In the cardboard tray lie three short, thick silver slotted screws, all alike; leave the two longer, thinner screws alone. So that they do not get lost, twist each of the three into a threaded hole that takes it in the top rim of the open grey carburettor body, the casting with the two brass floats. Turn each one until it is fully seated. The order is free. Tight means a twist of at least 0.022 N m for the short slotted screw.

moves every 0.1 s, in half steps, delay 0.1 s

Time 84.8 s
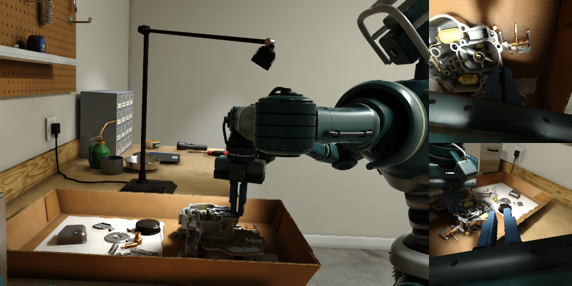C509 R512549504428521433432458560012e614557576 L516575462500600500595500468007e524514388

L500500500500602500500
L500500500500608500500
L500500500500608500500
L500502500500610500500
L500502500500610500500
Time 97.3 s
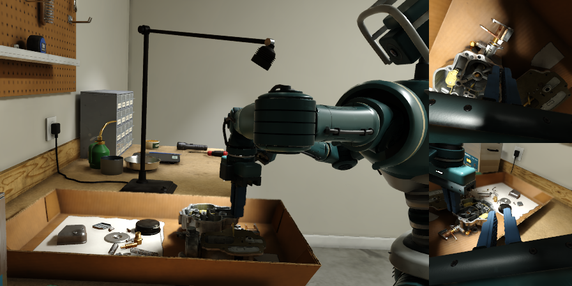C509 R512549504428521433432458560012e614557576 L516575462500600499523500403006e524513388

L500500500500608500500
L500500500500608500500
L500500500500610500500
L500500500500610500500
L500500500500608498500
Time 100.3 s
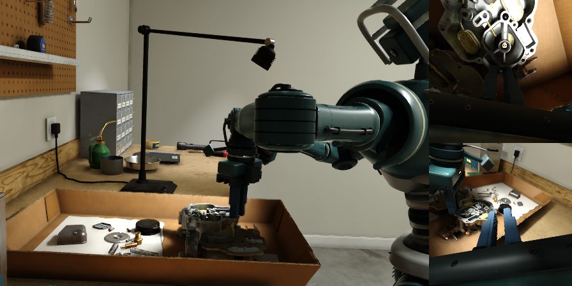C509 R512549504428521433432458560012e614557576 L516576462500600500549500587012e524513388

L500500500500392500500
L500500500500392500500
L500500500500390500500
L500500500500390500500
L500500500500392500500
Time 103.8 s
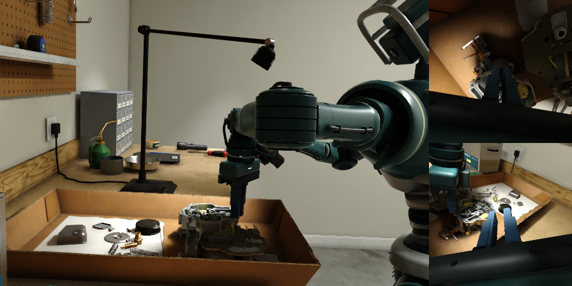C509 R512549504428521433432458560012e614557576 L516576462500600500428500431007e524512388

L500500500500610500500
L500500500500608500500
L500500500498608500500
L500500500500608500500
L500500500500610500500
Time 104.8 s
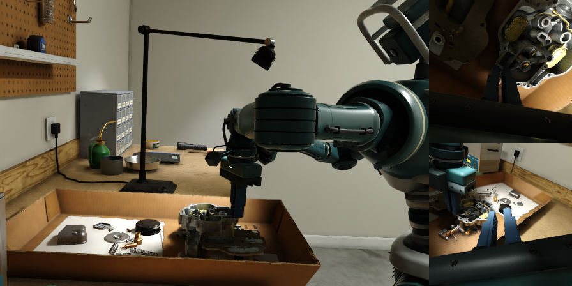C509 R512549504428521433432458560012e614557576 L516576462500600500474500597007e524513388

L500500500500610500500
L500500500500608500500
L500500500500608500500
L500500500500610500500
L500500500500610500500
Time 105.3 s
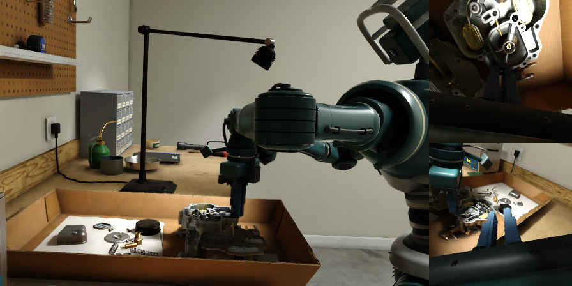C509 R512549504428521433432458560012e614557576 L516576462500600500571500571007e524513388

L500500500500600500500
L500500500500562500500
L500500500500522500500
hold
hold
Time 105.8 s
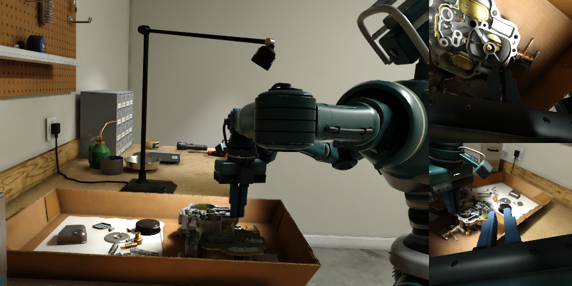C509 R512549504428521433432458560012e614557576 L516576462500600500596500529007e524513388

L500500500500454500506
L500498500500408500500
L500498500500392500500
L500500500500392500500
L500500500500390500500
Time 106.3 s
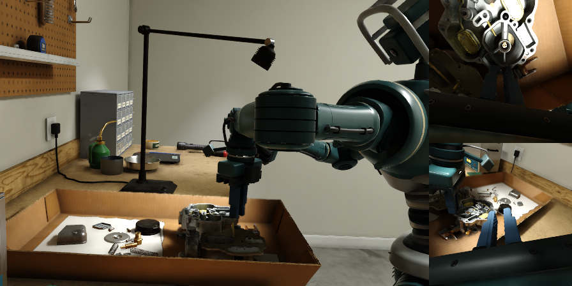C509 R512549504428521433432458560012e614557576 L516576462500600500550500587013e524512388

L500500500500390500500
L500500500500392500500
L500500500500392500500
L500500500500392500500
L500500500500390500500
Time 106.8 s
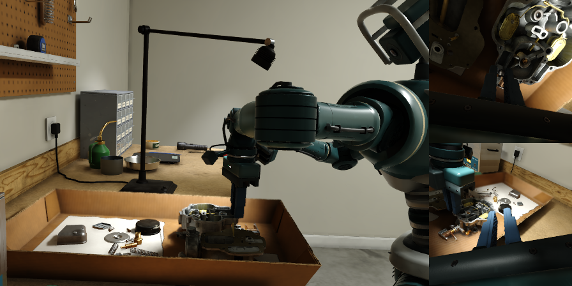C509 R512549504428521433432458560012e614557576 L516576462500600500450500587013e524512388

L500500500500390500500
L500500500500390500500
L500500500500392500500
L500500500500392500500
L500500500500390500500
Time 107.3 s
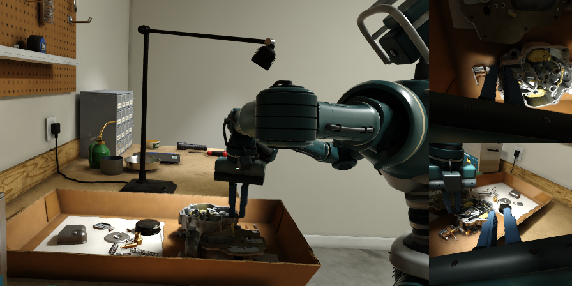C509 R512549504428521433432458560012e614557576 L516576462500600500400500501013e524512388

L500500500500390500500
L500500500500392500500
L500500500500392500500
L500500500500392500500
L500500500500392500500
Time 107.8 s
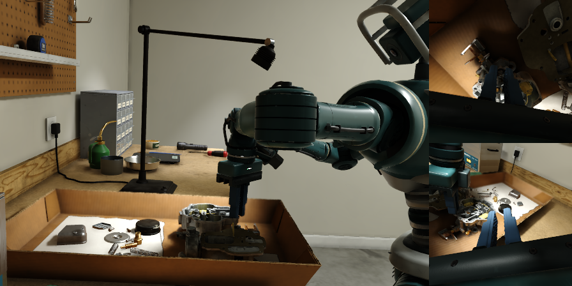C509 R512549504428521433432458560012e614557576 L516576462499600500449500414013e524512388

L500500500500390500500
L500500500500390500500
L500500500502392500500
L500500500502392500500
L500500500500390500500
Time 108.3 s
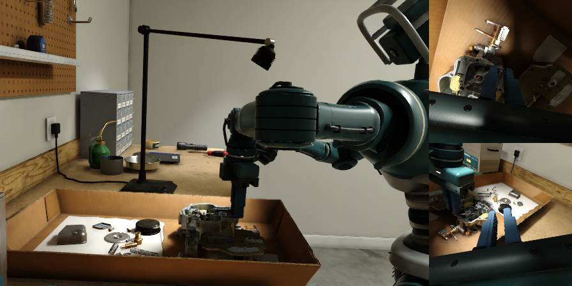C509 R512549504428521433432458560012e614557576 L516576462500600500548500412013e524512388

L500500502500390500497
L500500502500392500500
L500500500500406500497
L500500500500482500500
L500500500500566500500
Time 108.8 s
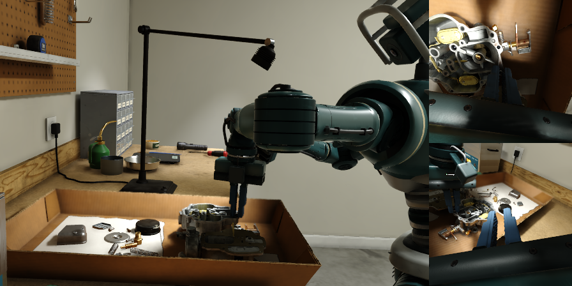C509 R512549504428521433432458560012e614557576 L516576462500600500595500468007e524513388

L500500500500602500500
L500500500500610500500
L500500500500610500500
L500500500500608500500
L500500500500610500500
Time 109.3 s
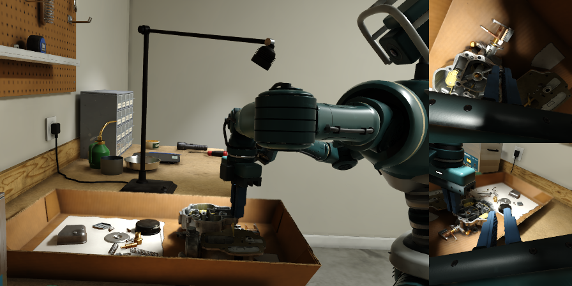C509 R512549504428521433432458560012e614557576 L516576462500600500524500403007e524512388

L500500500500610500500
L500500500500608500500
L500500500500608500500
L500500500500610500500
L500500500500610500500
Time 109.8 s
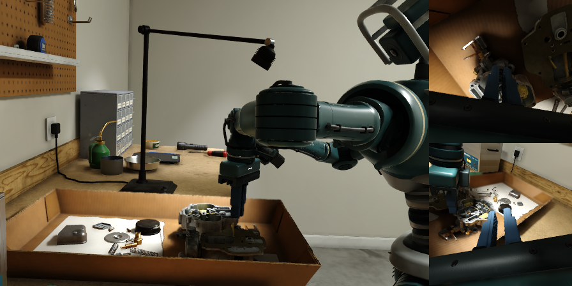C509 R512549504428521433432458560012e614557576 L516576462500600500428500431007e524511388

L500500502500608500500
L500500502500608500500
L500500500500610500500
L500500500500610500500
L500500500500608500500
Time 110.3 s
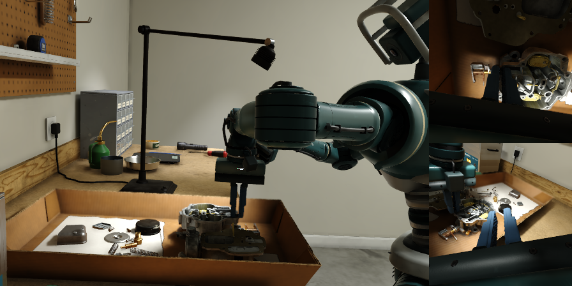C509 R512549504428521433432458560012e614557576 L516576462500600500404500528007e524512388

L500500500500608500500
L500500500500610500500
L500500500500610500500
L500500500500608500500
L500500500500608500500
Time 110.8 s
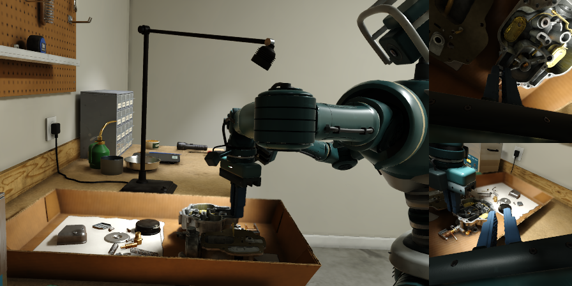C509 R512549504428521433432458560012e614557576 L516576462500600500475500597007e524513388

L500500500500608500500
L500500500500608500500
L500500500500610500500
L500500498500610500500
L500500498500608500500
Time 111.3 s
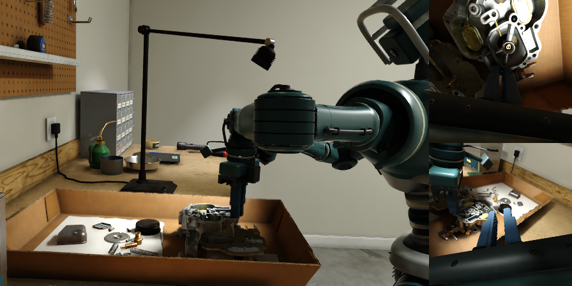C509 R512549504428521433432458560012e614557576 L516576462500600500571500570007e524513388

L500500500500600500500
L500500500500564500500
hold
hold
hold
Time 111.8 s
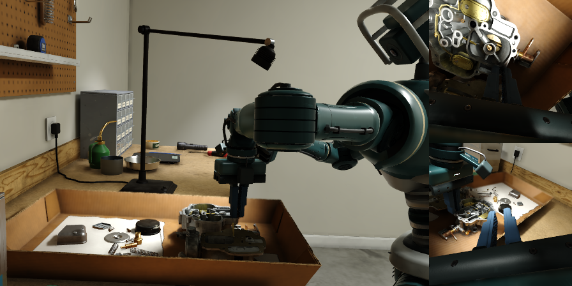C509 R512549504428521433432458560012e614557576 L516576462500600500596500529007e524513388

L500500500500454500506
L500498500500408500500
L500498500500392500500
L500500500500390500500
L500500500500390500500
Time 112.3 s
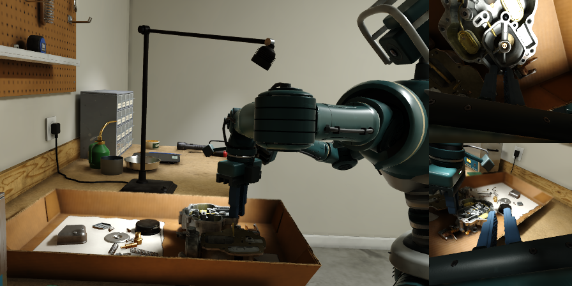C509 R512549504428521433432458560012e614557576 L516576462500600500549500587013e524512388

L500500500500392500500
L500500500500392500500
L500500500500390500500
L500500500500390500500
L500500500500392500500
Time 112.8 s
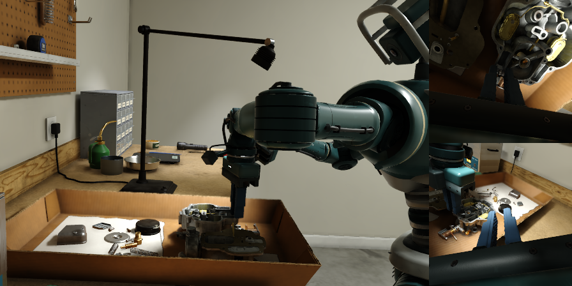C509 R512549504428521433432458560012e614557576 L516576462500600500449500586013e524512388

L500500500500392500500
L500500500500390500500
L500500500500392500500
L500500500500392500500
L500500500500392500500
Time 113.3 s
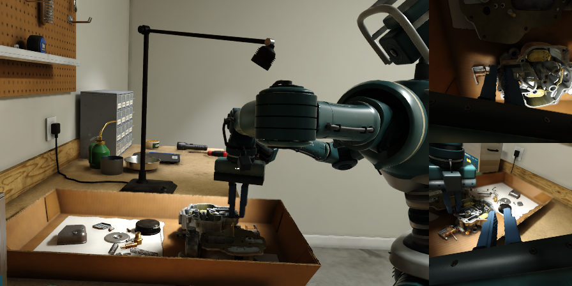C509 R512549504428521433432458560012e614557576 L516576462500600500400500501013e524511388

L500500500500390500500
L500500500500390500500
L500500500500392500500
L500500500500392500500
L500500500500392500500
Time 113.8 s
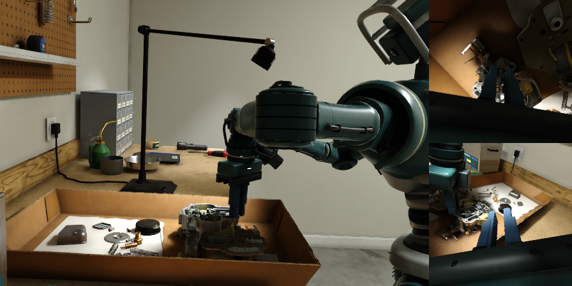C509 R512549504428521433432458560012e614557576 L516576462500600500449500414013e524512388

L500500500500390500500
L500500500500390500500
L500500500500390500500
L500500500502392500500
L500500500502392500500
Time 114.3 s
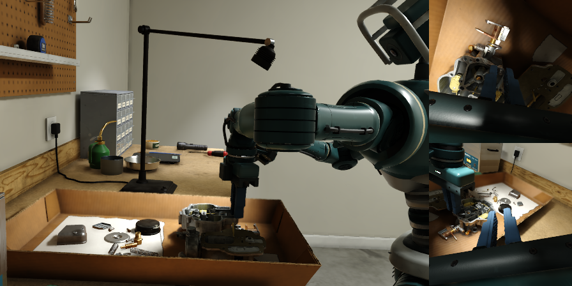C509 R512549504428521433432458560012e614557576 L516576462500600500549500413013e524512388

L502500500500392500497
L500500500500392500500
L500500502500406500497
L500500500500482500500
L500500500500566500500
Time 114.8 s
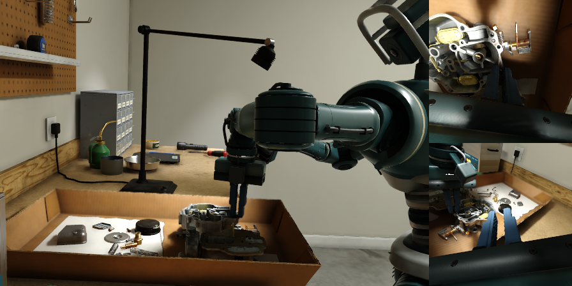C509 R512549504428521433432458560012e614557576 L516576462500600500595500468007e524512388

L500500500500602500497
L500500500500608500500
L500500500500610500500
L500500500500610500500
L500500500500608500500
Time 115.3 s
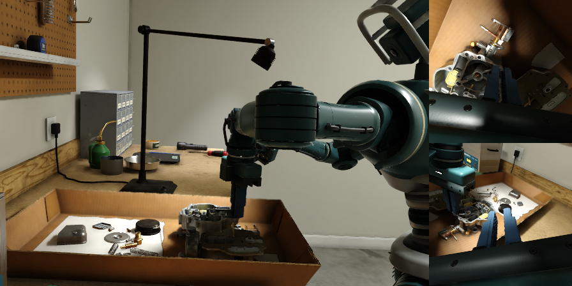C509 R512549504428521433432458560012e614557576 L516576462500600500523500403007e524512388

L500500500500608500500
L500500500498610500500
L500500500498610500500
L500500500500608500500
L500500500500608500500
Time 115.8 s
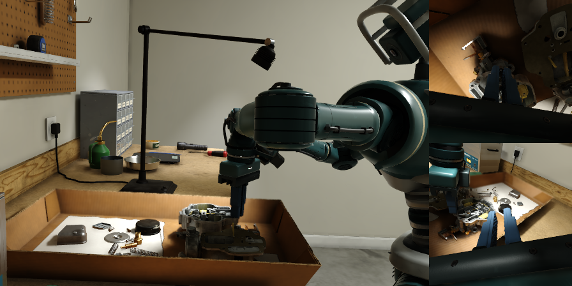C509 R512549504428521433432458560012e614557576 L516576462500600500428500431007e524512388

L500500500500608500500e500508498
L500500500500610500500
L500500500500610500500
L500500500500608500500
L500500500500608500500
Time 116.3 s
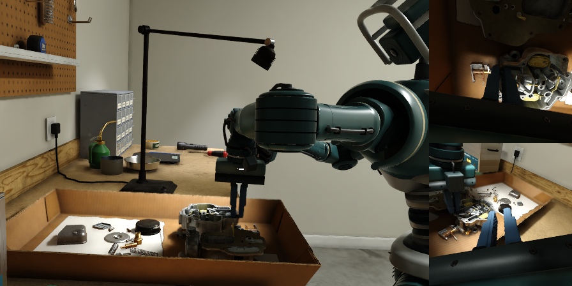C509 R512549504428521433432458560012e614557576 L516576462500600500404500527007e524513387

L500500500500608500500
L500500500500610500500
L500500500500610500500
L500500500500608502500
L500500500500608502500
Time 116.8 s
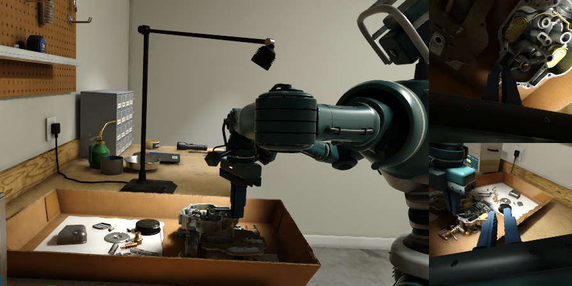C509 R512549504428521433432458560012e614557576 L516576462500600500475500597007e524513387

L500500500500610500500
L500500500500610500500
L500500500500608500500
L500500500500608500500
L500500500500608500500
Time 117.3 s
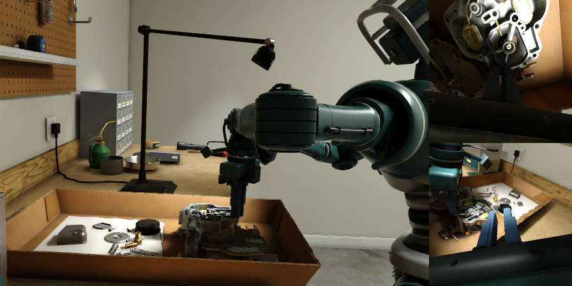C509 R512549504428521433432458560012e614557576 L516576462500600500571500571007e524513388

L500500500500602500500
L500500500500564500500
L500500500500522500500
hold
hold
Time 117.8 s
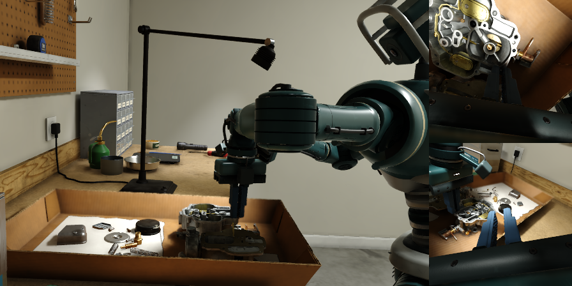C509 R512549504428521433432458560012e614557576 L516576462500600500596500529007e524513388

L500498500500454500506
L500498500500408500500
L500498500500392500500
L500500500500390500500
L500500502500390500500
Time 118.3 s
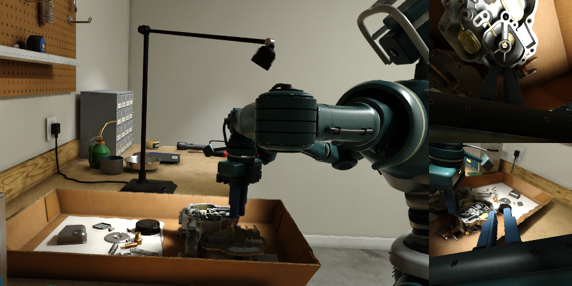C509 R512549504428521433432458560012e614557576 L516576462500600500549500587013e524513388

L500500500500390500500
L500500500500392500500
L500500500500392500500
L500500500500390500500
L500500500500390500500
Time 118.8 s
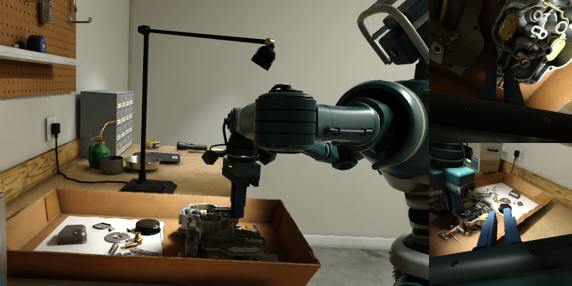C509 R512549504428521433432458560012e614557576 L516576462500600500450500586013e524513388

L500500500500392500500
L500500500500392500500
L500500500500392500500
L500500500500390500500
L500500500500390500500
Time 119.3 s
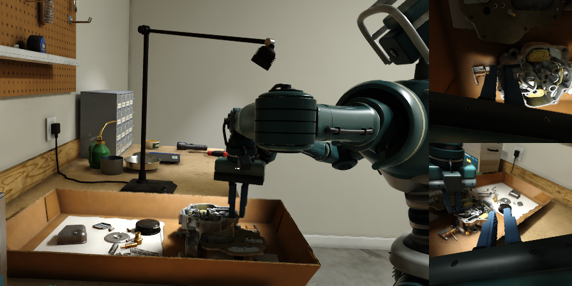C509 R512549504428521433432458560012e614557576 L516576462500600500400500500013e524513388

L500500500500392500500
L500500500500392500500
L500500500500392500500
L500500500500390500500
L500500500500390500500
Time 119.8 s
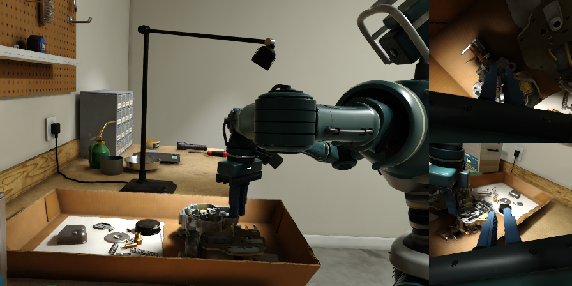C509 R512549504428521433432458560012e614557576 L516576462500600500449500414013e524513388

L500500500500392500500
L500500500500392500500
L500500500500390500500
L500500500502390500500
L500500500502392500500
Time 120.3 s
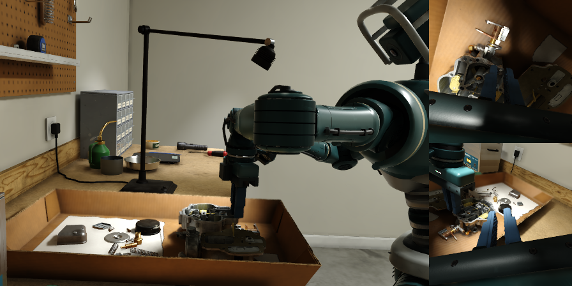C509 R512549504428521433432458560012e614557576 L516576462500600500549500413013e524513388

L502500500500392500497
L500500500500392500497
L500500500500406500497
L500500500500482500500
L500500500500566500500
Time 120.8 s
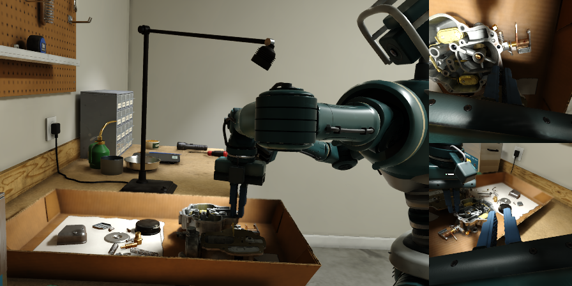C509 R512549504428521433432458560012e614557576 L516576462500600500595500469007e524512388

L500500500500602500500
L500500500500608500500
L500500500500610500497
L500500500500610500505
L500500502500610500500
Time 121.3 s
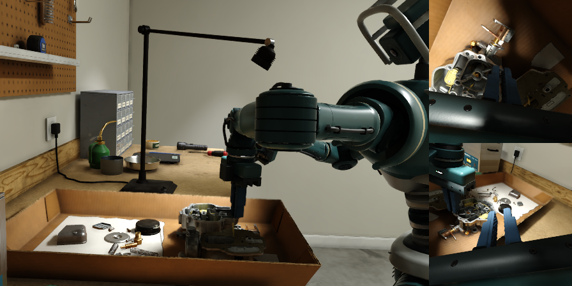C509 R512549504428521433432458560012e614557576 L516576462500600500524500403007e524512387

L500500502500610500500
L500500500500610500500
L500500500500608500500
L500500500500608500500
L500500502500610500500
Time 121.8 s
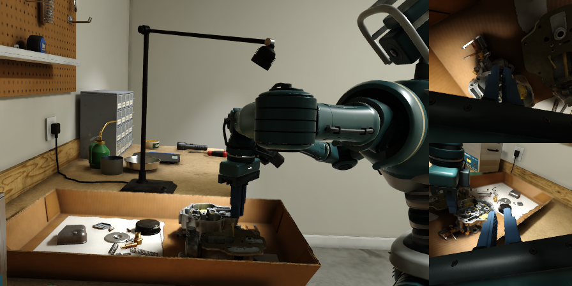C509 R512549504428521433432458560012e614557576 L516576462500600500428500430007e524513388

L500500502500610500500
L500500500500610500500
L502502500500610500500
L502502500500608500500
L500502500500608500500
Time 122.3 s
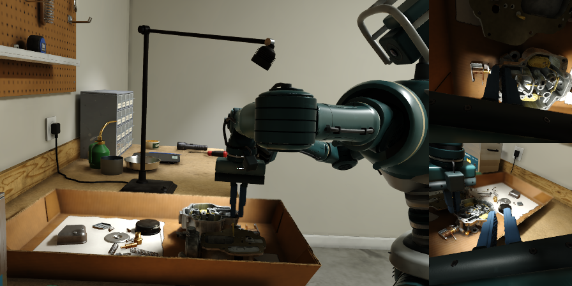C509 R512549504428521433432458560012e614557576 L516576462500600500404500527007e524513388

L500500500500610500500
L500500500500610500500
L500500500500610500500
L500500500500608500500
L500500500500608500500
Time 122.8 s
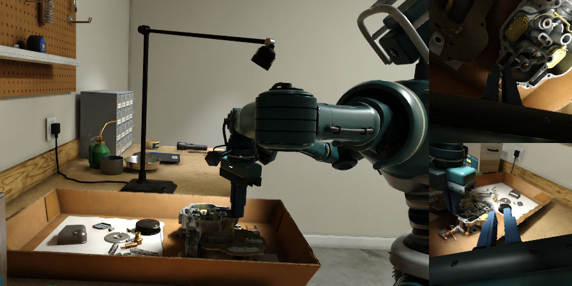C509 R512549504428521433432458560012e614557576 L516576462500600500475500597007e524512388

L500500500500610500500
L500500500500610500500
L500500500500610500500
L500500500500610500500
L500502502500610500500
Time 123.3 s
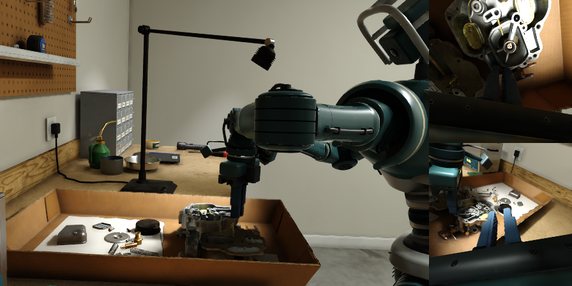C509 R512549504428521433432458560012e614557576 L516576462500600499571500571007e524513388

L500502502502602500500
L500500500502564500500
hold
hold
hold
